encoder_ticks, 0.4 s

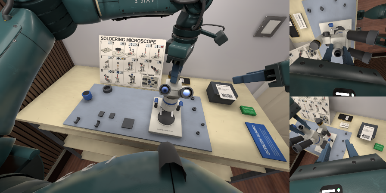R joints 109 81 -83 135 -89 65 -152, 413 -226 1156, 61 36 -71, 51 -86 0, 48. L joints 113 7 -95 81 -68 91 143, 440 -38 1118, 0 -1 -100, -94 35 0, 29. Torso joints 417. Base. Head 10 46. Camera 109 14 1346, 68 12 -72, 17 -99 0
3285,2969,1101,3580,1030,2786,313,48,3328,2125,971,2969,1279,3087,3675,29,417,0,0,2048,2161,2571

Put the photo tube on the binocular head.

3285,2969,1101,3580,1030,2786,313,48,3326,2126,969,2971,1277,3085,3676,0,417,0,0,2048,2159,2570
